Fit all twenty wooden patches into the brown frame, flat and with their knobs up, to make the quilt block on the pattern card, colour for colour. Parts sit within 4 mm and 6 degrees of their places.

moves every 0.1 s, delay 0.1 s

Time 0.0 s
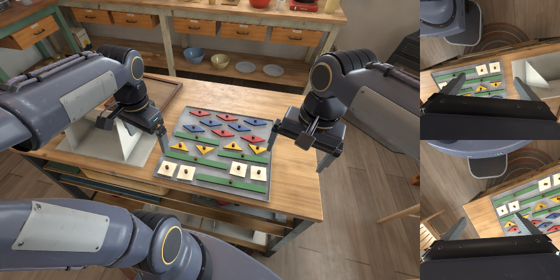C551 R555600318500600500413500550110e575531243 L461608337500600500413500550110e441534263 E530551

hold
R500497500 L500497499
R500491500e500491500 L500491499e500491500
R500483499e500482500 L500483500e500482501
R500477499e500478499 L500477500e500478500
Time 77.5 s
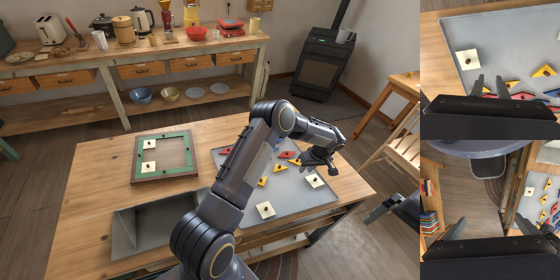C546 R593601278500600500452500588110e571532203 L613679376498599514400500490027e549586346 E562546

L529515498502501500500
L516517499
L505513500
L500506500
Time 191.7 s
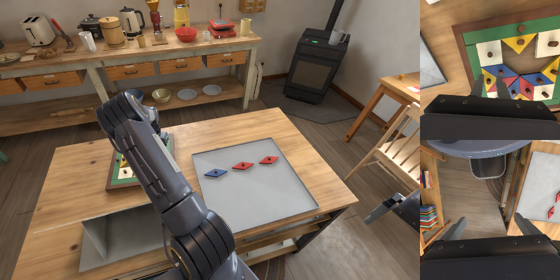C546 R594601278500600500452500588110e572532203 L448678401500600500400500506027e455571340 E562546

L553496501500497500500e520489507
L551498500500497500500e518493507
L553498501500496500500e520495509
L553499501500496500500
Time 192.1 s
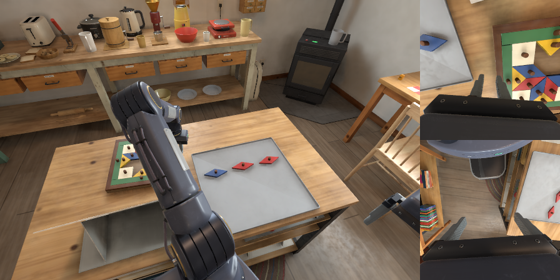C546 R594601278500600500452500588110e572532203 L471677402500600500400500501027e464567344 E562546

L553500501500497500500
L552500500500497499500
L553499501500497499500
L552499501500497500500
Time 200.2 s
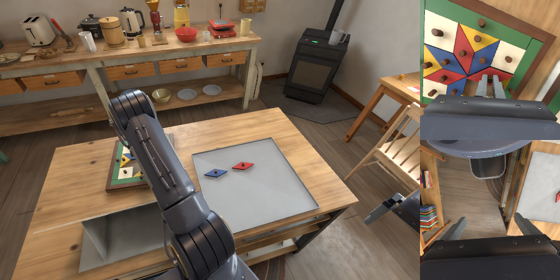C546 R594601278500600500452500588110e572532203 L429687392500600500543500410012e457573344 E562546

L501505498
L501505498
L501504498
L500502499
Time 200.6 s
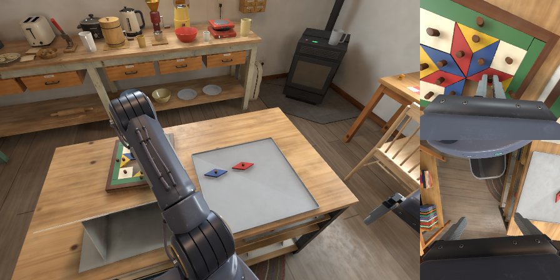C546 R594601278500600500452500588110e572532203 L429689391500600500543500410012e457575344 E562546

hold
hold
L500500499500500500515
hold
hold
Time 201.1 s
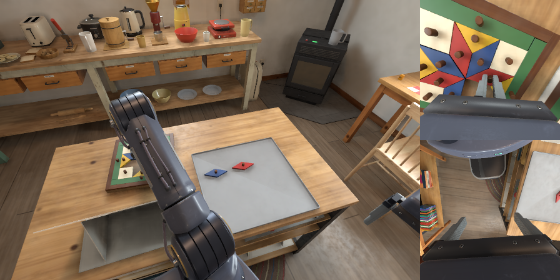C546 R594601278500600500452500588110e572532203 L429689391500600500543500410012e457575345 E562546

hold
hold
hold
L500494500501501500500
L500486500
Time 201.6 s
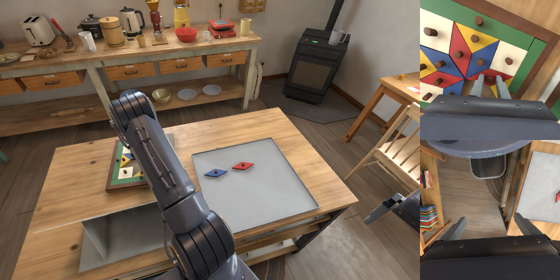C546 R594601278500600500452500588110e572532203 L429689391500600500543500410027e457574344 E562546

L506480499500504500500
L517477497500509500500
L530480496500514500500
L541486496500518500500e515479493
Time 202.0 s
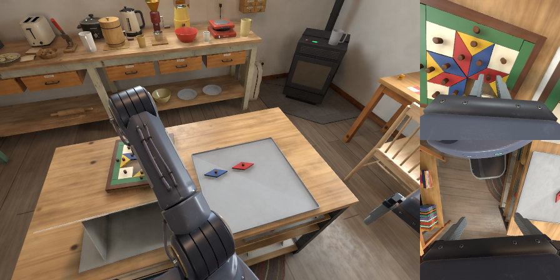C546 R594601278500600500452500588110e572532203 L434680391500600501533501406027e462566341 E562546

L548492496500519500500e516483495
L551496496500519500500e517486497
L552498495500519500500
L551499495499519500500
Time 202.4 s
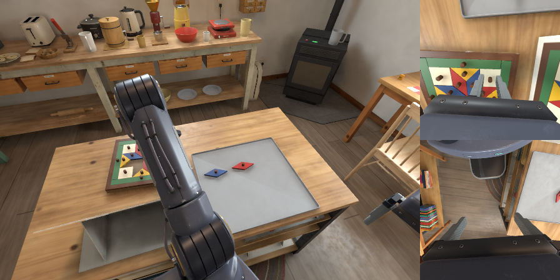C546 R594601278500600500452500588110e572532203 L455677390500600501505501400027e469559340 E562546

L550500495499519500500
L550500495500519499500
L551499495500519499500
L549499495500519500500
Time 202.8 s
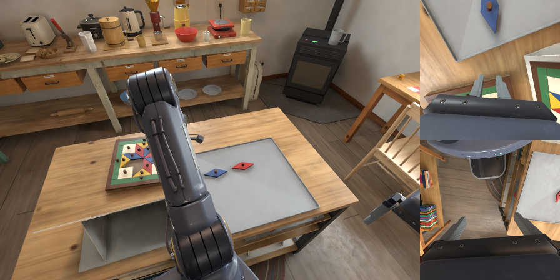C546 R594601278500600500452500588110e571532203 L478677388500600500476500403027e477556341 E562546

L550501496500519500500e514500505
L549504495500519500500
L545508495500518500500
L538512496500516499500
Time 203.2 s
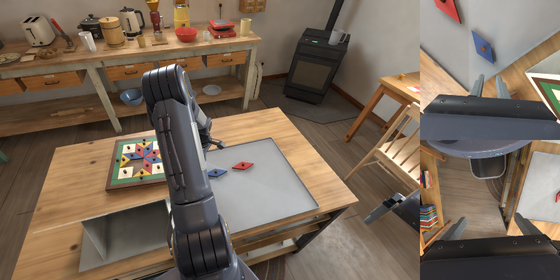C546 R594601278500600500452500588110e571532203 L500679386500600500449500414027e484557344 E562546

L529516497500513499500
L516518498500509500500
L506514499500506500500
hold
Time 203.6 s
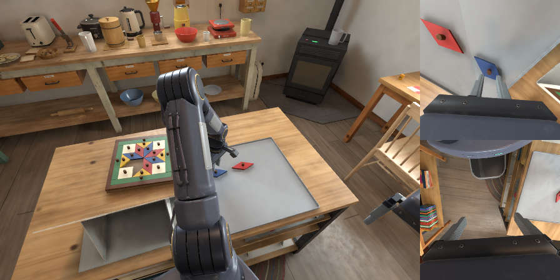C546 R594601278500600500452500588110e571532203 L510686385500600500435500424027e488562349 E562546

hold
hold
hold
L500507499
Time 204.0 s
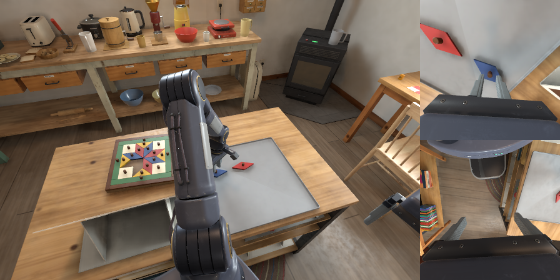C546 R594601278500600500452500588110e571532203 L511687385500600500434500425027e488562349 E562546

L499514499
L499515500
L500512500
L500507499
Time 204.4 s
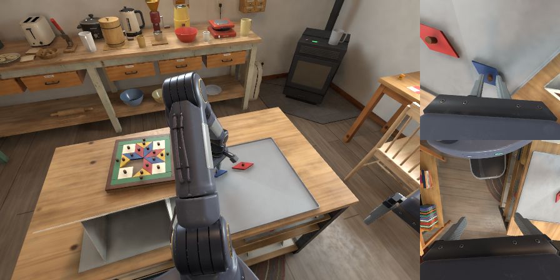C546 R594601278500600500452500588110e571532203 L511693385500600500434500425027e489566352 E562546

hold
hold
L499499500500500500481
hold
hold
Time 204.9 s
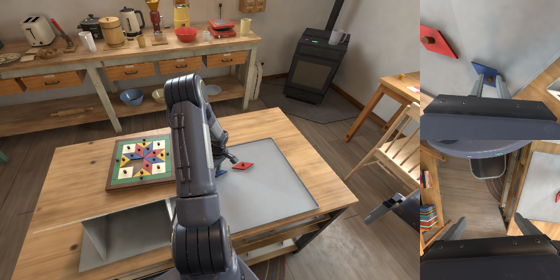C546 R594601278500600500452500588110e571532203 L511693386500600500434500425027e489567353 E562546

hold
hold
hold
L499498499
L499489499
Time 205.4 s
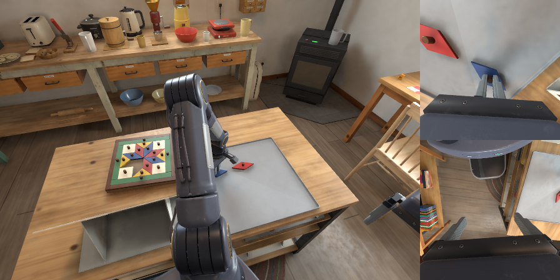C546 R594601278500600500452500588110e571532203 L511693385500600500434500425012e489567353 E562546

L498478499500499500500
L490470500500494500500e489481484
L480469500500489500500
L466477501500486499500
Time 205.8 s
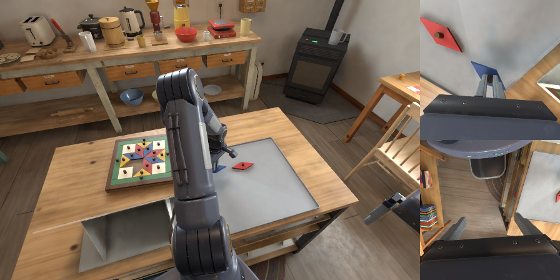C546 R594601278500600500452500588110e571532203 L506682386500600500441500419012e485559346 E562546

L456486502500484500500
L450492502500483500500
L449496502500483500500
L449499502500483500500
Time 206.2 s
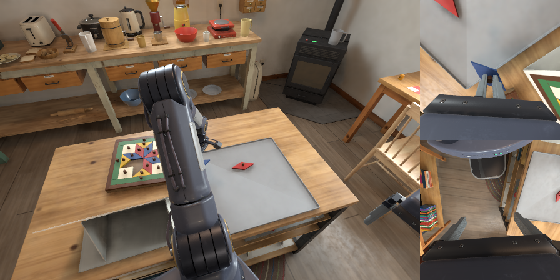C546 R594601278500600500452500588110e571532203 L486677387500600500463500407012e478556341 E562546

L449499503500483500500
L450500502500483500500e481505496
L449500502500482501500e480506497
L450500502500483500500e483507498
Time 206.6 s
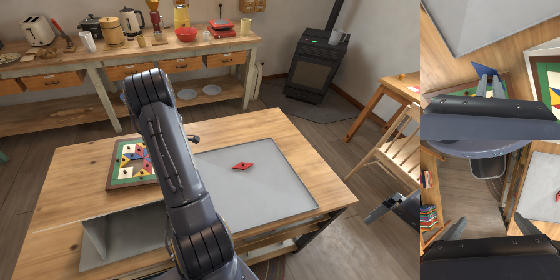C546 R594601278500600500452500588110e572532203 L464678388500600500489500401012e470558339 E562546

L449499502501483500500e484508499
L449500502501483500500e483510499
L449500502500483501500e482513500
L450501502500483501500e482515501
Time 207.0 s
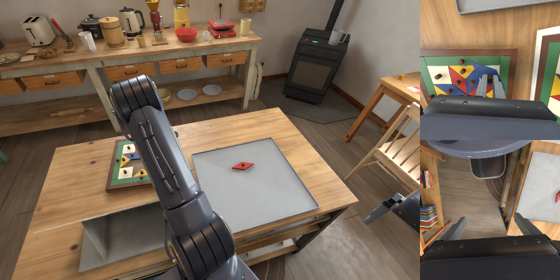C546 R594601278500600500452500588110e572532203 L442678389500600500514500401012e463562339 E562546

L450501502500483500500e482516502
L455503501500485500500
L464505501500488500500
L475507501501491501500
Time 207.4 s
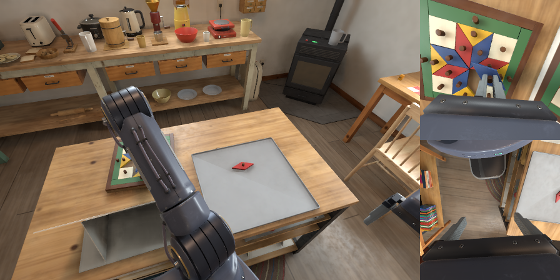C546 R594601278500600500452500588110e572532203 L422679390500600500537500407012e455570340 E562546

L484509500501493501500
L493506499
L498502499500499500500
hold
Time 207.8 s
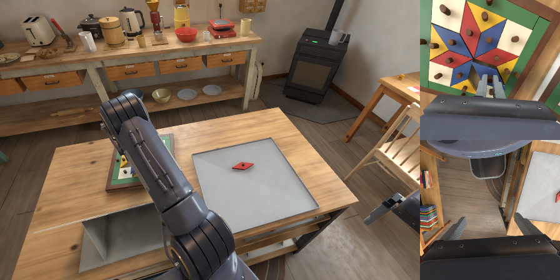C546 R594601278500600500452500588110e572532203 L418682390500600500543500410012e454573341 E562546

hold
hold
hold
L501499500
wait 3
L500505499
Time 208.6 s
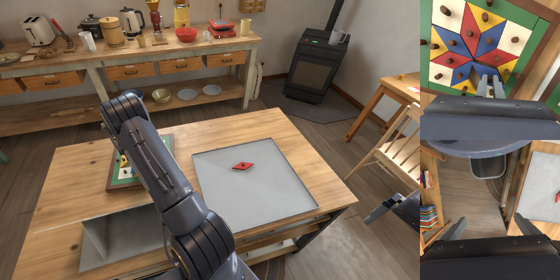C546 R594601278500600500452500588110e572532203 L418682390500600500543500410012e454573341 E562546

L500510499
L500510499
L500507499500501500500
L500506499
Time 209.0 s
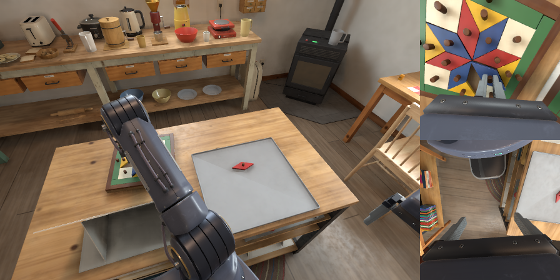C546 R594601278500600500452500588110e572532203 L418686390500600500542500409012e453576342 E562546

L500505499
L499505499
L499505498
L500504498
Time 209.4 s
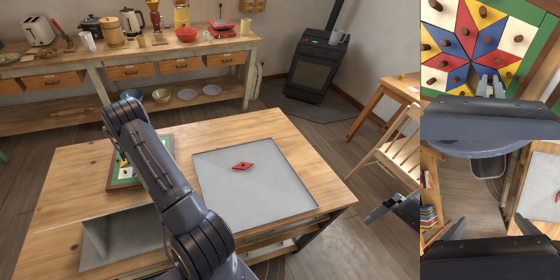C546 R594601278500600500452500588110e572532203 L418689390500600500542500409012e452577343 E562546

L500502499
L500501499
hold
hold
L500500499500500500515
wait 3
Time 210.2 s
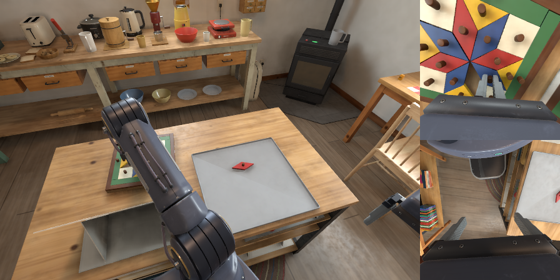C546 R594601278500600500452500588110e572532203 L418689389500600500542500409012e452578343 E562546

hold
hold
hold
hold
L500495500
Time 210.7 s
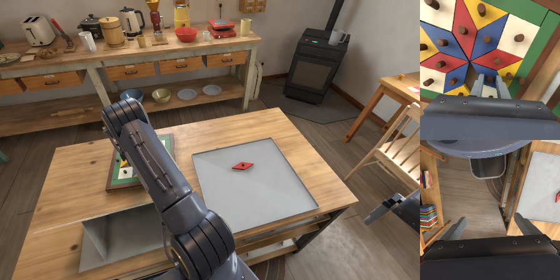C546 R594601278500600500452500588110e572532203 L418689389500600500542500409027e452578343 E562546

L500487500
L506480500500503500500
L517477499500509500500
L531479500500514500500
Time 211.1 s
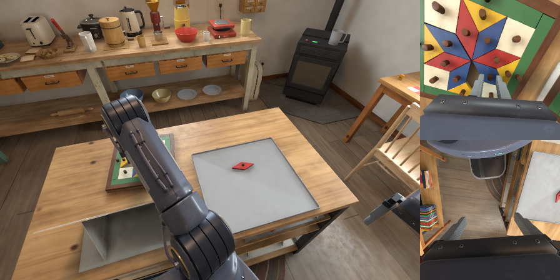C546 R594601278500600500452500588110e572532203 L420683390500600500538500408027e455572341 E562546

L542486501500516500500
L548492502500517499500e516483497
L550496502500518499500e515486498
L550498502500518500500e516489501
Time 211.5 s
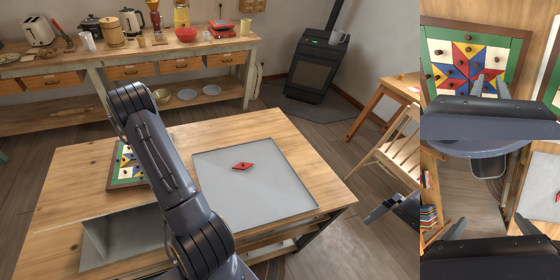C546 R594601278500600500452500588110e572532203 L439678391500600500514500401027e463563340 E562546

L550499502500518500500
L551499502500518500500
L550499501500518500500
L550500501499518500500
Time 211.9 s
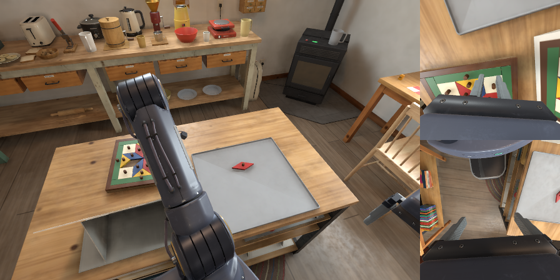C546 R594601278500600500452500588110e572532203 L461678392500600500487500401027e471559341 E562546

L551500502500518500500
L551500502500518499500e514499505
L550499501500518499500e513501505
L549499501500518500500e515502507
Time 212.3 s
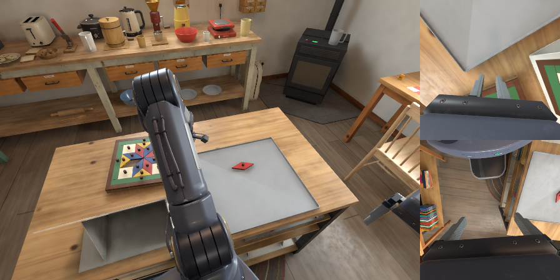C546 R594601278500600500452500588110e571533203 L483678393500600500460500408027e477559344 E562546

L550499502500518500500
L551500502500518500500
L550500502500518500500
L550499502500518500500
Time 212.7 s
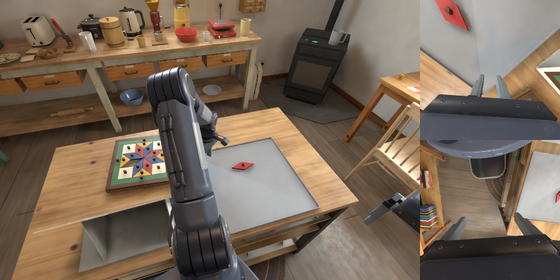C546 R594601278500600500452500588110e571532203 L506678394500600500436500423027e486561348 E562546

L549499501500518500500
L550501502500518499500e518512511
L549504502500518499500e519515513
L546508501500517500500e521517513
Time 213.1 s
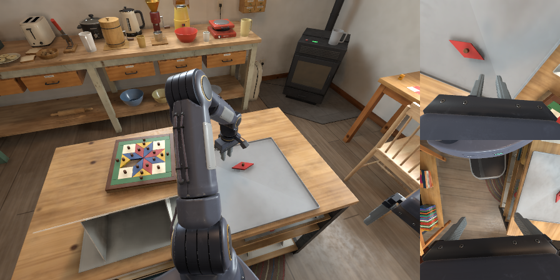C546 R594601278500600500452500588110e571532203 L528678396500600500418500443027e494565352 E562546

L539512501500515500500
L529516501500512500500
L516517500501509499500
L506514500501506499500
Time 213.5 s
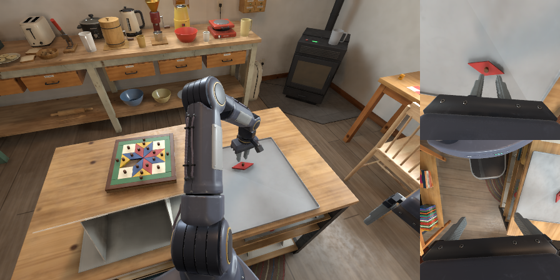C546 R594601278500600500452500588110e571532203 L543684396500600500408500461027e501573357 E562546

hold
hold
L499499499
hold
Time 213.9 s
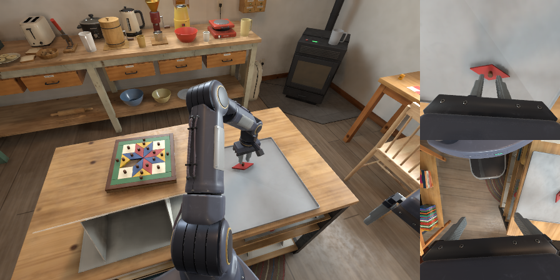C546 R594601278500600500452500588110e571532203 L544687396500600500406500465027e502574358 E562546

hold
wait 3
L499506499
L498513499
L499516499
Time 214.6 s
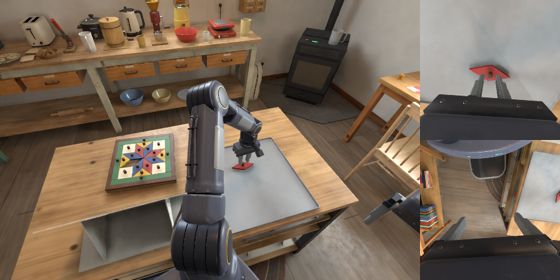C546 R594601278500600500452500588110e571532203 L544690396500600500406500465027e502575359 E562546

L499512500
L500506500
hold
hold
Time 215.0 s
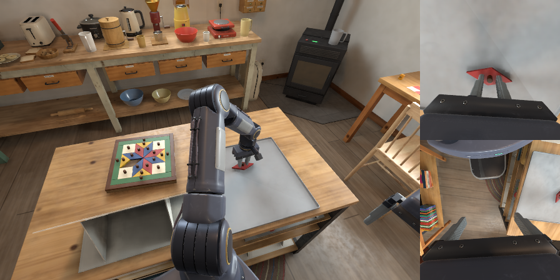C546 R594601278500600500452500588110e571532203 L544693396500600500406500465027e503578360 E562546

L499499499500500500481
hold
hold
hold
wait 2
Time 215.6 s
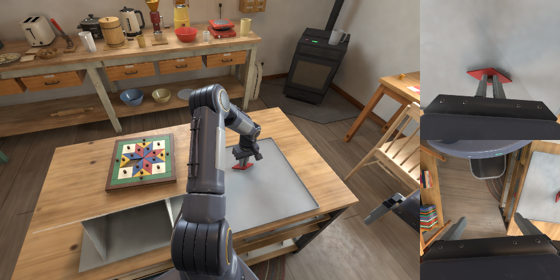C546 R594601278500600500452500588110e571532203 L544693396500600500406500465012e503578360 E562546

L499498499
L499489500
L498478500
L491471499500499500500
L479469499500498500500
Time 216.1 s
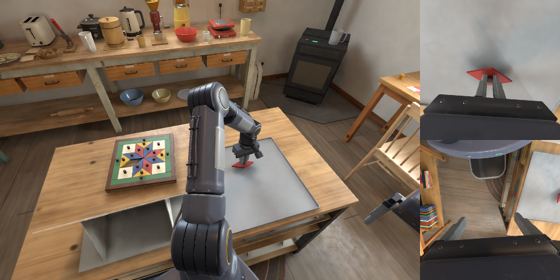C546 R594601278500600500452500588110e571532203 L543687396500600500406500465012e501572357 E562546

L464475499500497500500e474480488
L452485499499496500500
L446493500499496500500
L446497500500496500500
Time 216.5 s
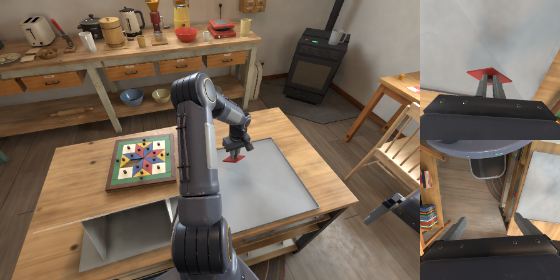C546 R594601278500600500452500588110e571532203 L526678396500600500408500460012e489565351 E562546

L446498500500496500500
L446499499500496500500
L445499500500496500500
L444500499500496501500e475499490
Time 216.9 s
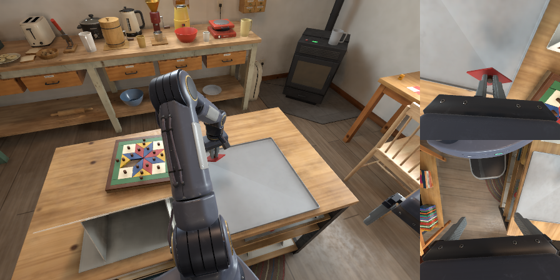C546 R594601278500600500452500588110e571532203 L502678396500600500411500454012e479562347 E562546

L446500500500496501500
L445499500500497500500
L445499500500497500500
L444500499500496500500
